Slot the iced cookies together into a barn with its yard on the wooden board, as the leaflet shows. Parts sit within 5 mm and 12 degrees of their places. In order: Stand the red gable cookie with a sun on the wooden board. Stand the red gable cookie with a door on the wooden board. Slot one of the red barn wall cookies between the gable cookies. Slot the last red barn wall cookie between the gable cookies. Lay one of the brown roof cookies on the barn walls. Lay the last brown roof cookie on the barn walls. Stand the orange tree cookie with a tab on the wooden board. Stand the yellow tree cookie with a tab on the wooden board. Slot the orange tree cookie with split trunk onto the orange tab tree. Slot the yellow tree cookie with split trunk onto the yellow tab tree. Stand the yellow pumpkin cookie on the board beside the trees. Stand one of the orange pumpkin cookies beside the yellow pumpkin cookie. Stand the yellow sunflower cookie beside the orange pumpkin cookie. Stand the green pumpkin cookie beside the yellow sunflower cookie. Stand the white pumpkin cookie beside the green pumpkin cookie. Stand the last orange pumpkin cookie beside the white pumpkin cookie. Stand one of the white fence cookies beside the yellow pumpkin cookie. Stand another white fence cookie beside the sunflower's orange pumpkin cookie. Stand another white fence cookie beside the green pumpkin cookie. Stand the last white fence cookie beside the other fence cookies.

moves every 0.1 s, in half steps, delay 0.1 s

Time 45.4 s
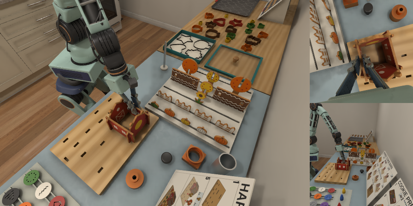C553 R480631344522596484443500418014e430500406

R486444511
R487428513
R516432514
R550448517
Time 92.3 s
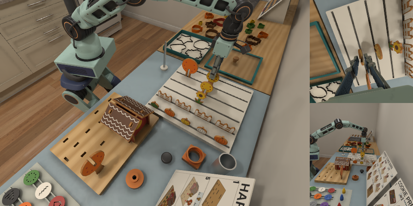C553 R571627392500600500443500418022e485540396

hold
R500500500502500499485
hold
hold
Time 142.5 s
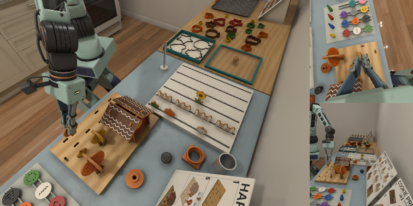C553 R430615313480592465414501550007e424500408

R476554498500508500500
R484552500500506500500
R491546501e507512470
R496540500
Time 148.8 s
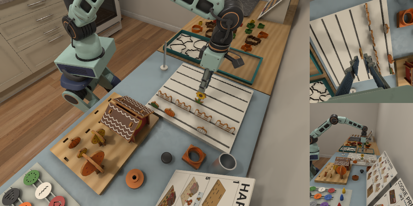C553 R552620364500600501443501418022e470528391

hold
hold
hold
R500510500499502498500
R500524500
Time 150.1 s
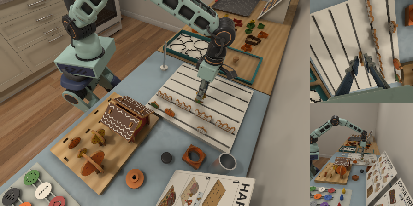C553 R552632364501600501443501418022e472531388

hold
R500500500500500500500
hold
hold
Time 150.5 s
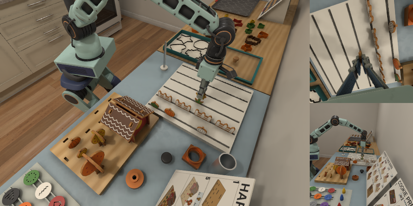C553 R552632364500600500443500418007e473531389

hold
R501484502
R500466500
R497450499
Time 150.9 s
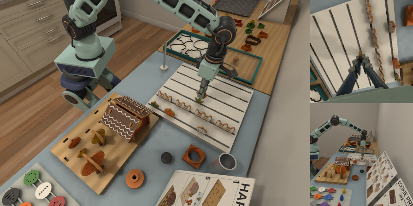C553 R552631364500600500443500418007e472530389

R491442496500504500500
R466434490500514500500
R437434482500524500500
R416442474500530500500
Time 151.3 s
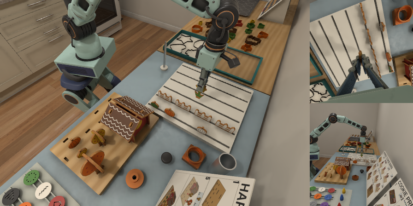C553 R547617362501600500437500422007e468525391

R405454471501534502500
R402466470503536501500
R400470470501538502500
R397472469501538502500
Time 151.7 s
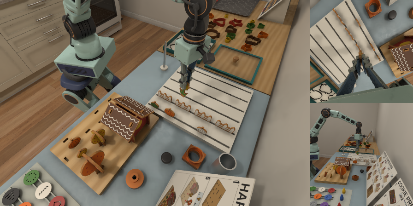C553 R526607356501600500420501440007e453512395

R395474470501538502500
R397476469501538502500
R400476470501538502500
R398474471501538502500
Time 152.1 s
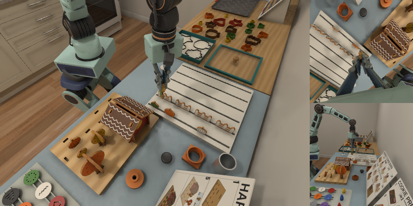C553 R504601349501600500406501466007e439505402

R395474470501538502500
R395474470501538502500
R397474469501538502500
R400474470501538502500
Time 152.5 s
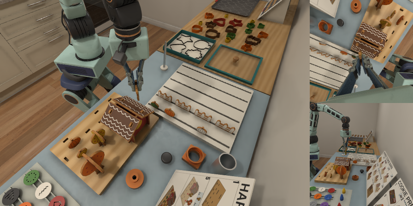C553 R482596343501600500400501494007e430500409

R399474468501538502500
R401476471501536502500
R401478471501538502500
R403488472501536502500
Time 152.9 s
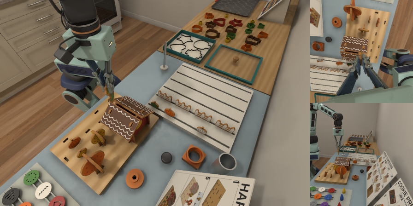C553 R460590336501600500403501522007e423499413

R412502471501532502500
R422520475499530503500
R432536480499526503500
R447550486501520502500
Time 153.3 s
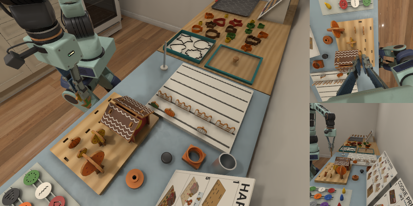C553 R441592331501600500411500545007e421498413

R458558485500514500500
R470560490498510501500e494506478
R478558495498508501500
R485556495498506501500
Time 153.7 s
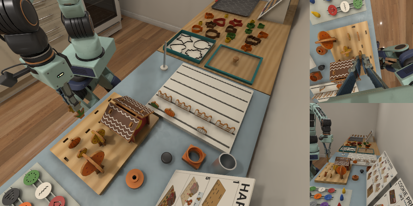C553 R433605328501600501416500554007e420499408

R491556496500504500500
R493554497
R495548499498502501500
R497542499
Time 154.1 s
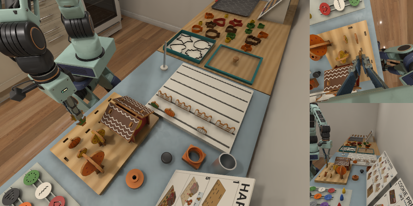C553 R431617327501600501417500556007e420501403

R498534501
R498530501
R500526500
R500522500
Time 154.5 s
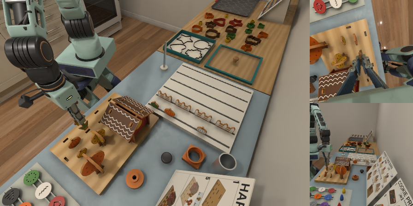C553 R430624327500600500418500557007e421502399

R500516500
hold
hold
hold
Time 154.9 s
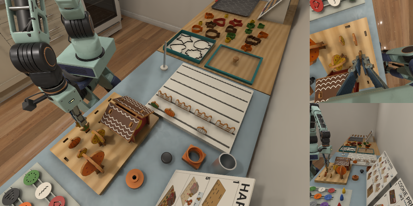C553 R430627327500600500418500557007e422503397

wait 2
R500502500
R500506500
R500510500
R500512500
R500512500
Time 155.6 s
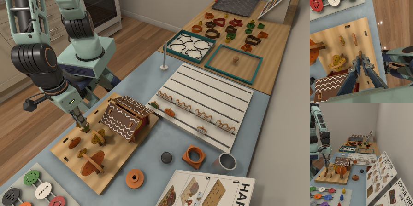C553 R431628327500600500418500557007e422503397

R500510500
R500510500
R500510500
R500508500
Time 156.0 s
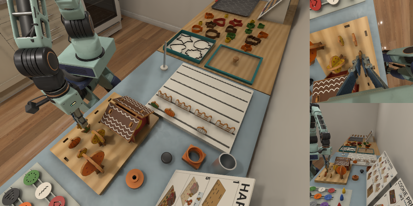C553 R431630327500600500418500557007e422504395

hold
R500500500500500500505
hold
hold
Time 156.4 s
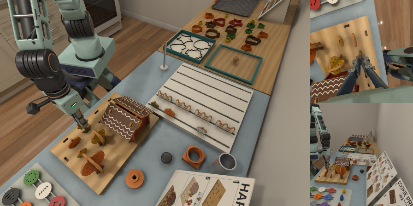C553 R431631327500600500418500557007e422504394

hold
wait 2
R500484500500500500510
R500464500
R501438502
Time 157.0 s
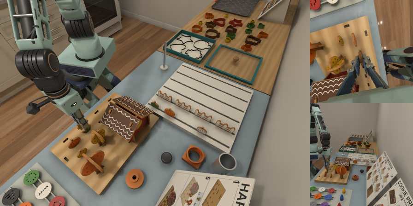C553 R431631327500600500418500557012e422504395

R504422502502498499500
R519412507502488499500
R535414516500478500500
R548436522500470500500
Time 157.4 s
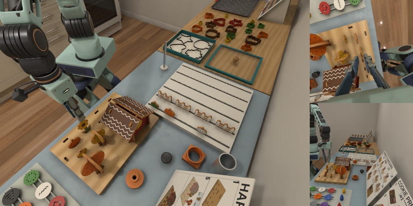C553 R432614328501600500416501554022e421501404

R555462525501464502500
R558484526501462502500
R559494525500462500500
R558500526502462499500
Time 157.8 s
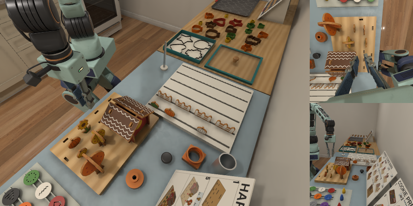C553 R443604333500600500405500531022e421499411

R558504526502462499500
R558510526502462499500
R558512526500462500500
R557512524500464500500
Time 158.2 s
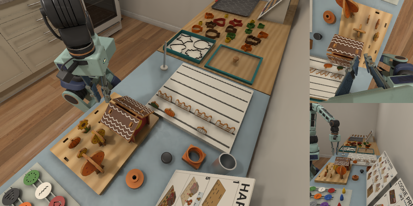C553 R456605339500600501400500503022e423499412

R558512523499464498500
R559514525499462498500
R558514526500462500500
R554514523502464499500
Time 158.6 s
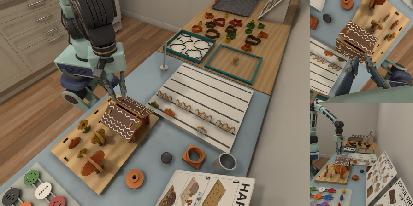C553 R469608344500600500403500475022e425499411

R553514522502466499500
R553516522500466500500
R551516523500466500500
R548518522499468498500
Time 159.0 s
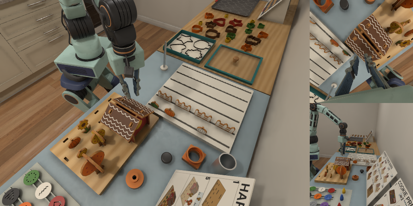C553 R480611349500600501413500450022e429501408

R546520521499470498500e512508481
R545524520500472500500
R543526516502474499500
R541532517502474499500
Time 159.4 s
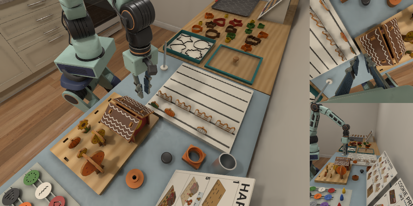C553 R490615354499600500427500432022e433502404

R535538516499476498500
R530544515499480498500
R522546510500486500500
R512540504500492500500
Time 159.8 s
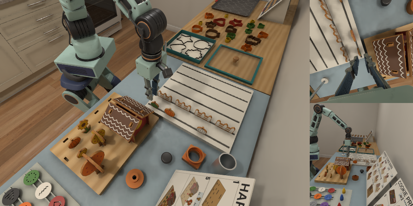C553 R498624357500600501440500420022e438505400

R505530501
R501514502
hold
hold
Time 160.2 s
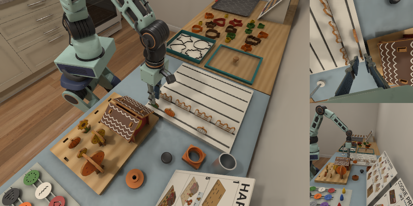C553 R500630358500600501443500418022e441507396

hold
hold
R500510500500498500500
R501520502
R501534502
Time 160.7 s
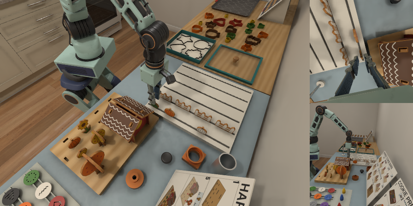C553 R500631358500600501443500418022e441507396

R500542500
R500538500
R500526500
R500512500
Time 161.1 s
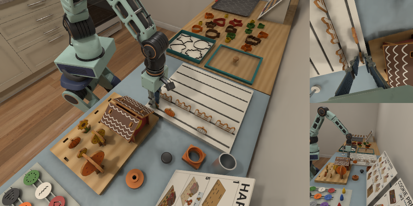C553 R500639358500600501444500417022e444510393

hold
R499500498
R499500498500500500485
R500500500
hold
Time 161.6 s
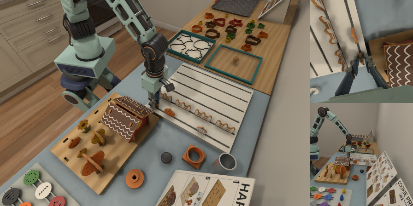C553 R500640358500600501444500417021e445511392

hold
hold
hold
R500484500
R499466498
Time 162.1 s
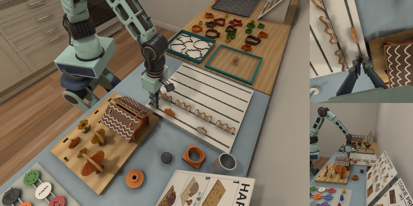C553 R500640358500600501444500417007e445511392

R495446499500504500500
R489434497500508500500
R474426495500520500500
R459426490500530500500
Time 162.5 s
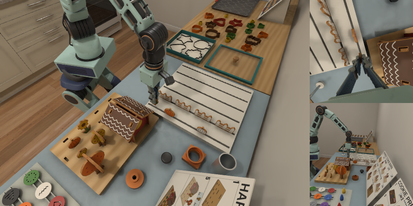C553 R499630358500600500441500419007e441507397

R450438486500536500500
R447452486501538502500
R448462487503538501500
R448466484500538500500
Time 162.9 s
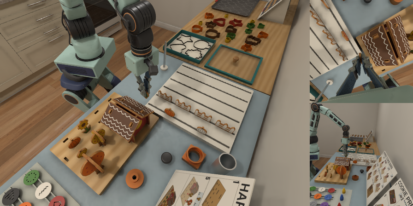C553 R489616355500600500423500436007e432502407

R448470484500538500500
R448472487501538502500
R450476486501538502500
R450476486501538502500
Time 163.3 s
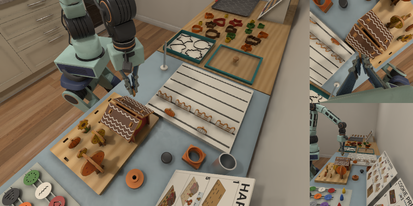C553 R479610352501600500409501458007e427499412

R447476486500538500500
R447478486500538500500
R450480486500536500500
R452482487501536502500
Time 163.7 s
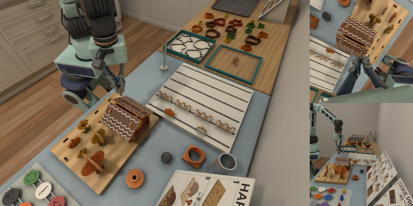C553 R466604349501600500401501489007e423498417

R455486488501534502500
R454492486501534502500
R457498487501532502500
R459504487500530500500
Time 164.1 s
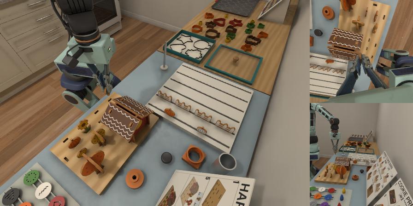C553 R456601346501600501401500515007e420498419

R462512488498530501500
R464520487498528501500
R467530487500526500500
R469542488500526500500
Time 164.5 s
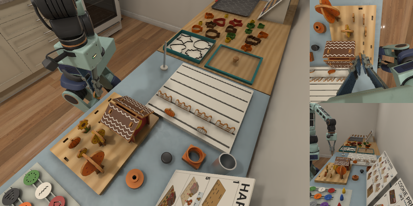C553 R448603343500600500407500537007e419498419

R477552488500522500500
R482558490500518500500
R488558491498512501500
R493556492498508501500
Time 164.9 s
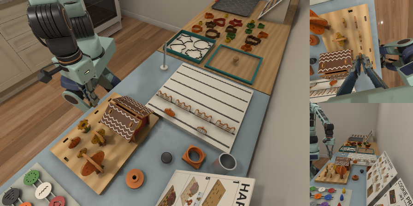C553 R443612341501600501414500551007e421499413

R495554496500506500500
R498552497500504500500
R501546497e502510468
R501538497
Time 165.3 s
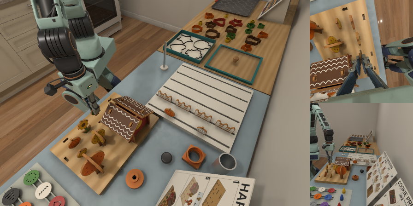C553 R441626340500600501417500556007e423501406

R501532497
R502528499500502500500
R502522499
R500514500
